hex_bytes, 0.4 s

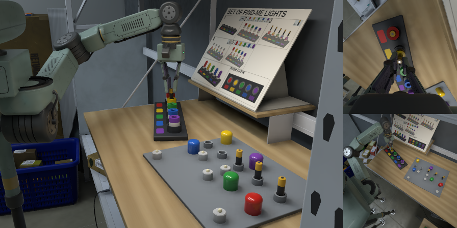R -1 274 1072, 0 100 0, 97 0 -23, 11. Base. Camera 376, 0 33 94, 100 1 0

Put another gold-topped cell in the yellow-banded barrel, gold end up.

8037FA911800800800F15800800800
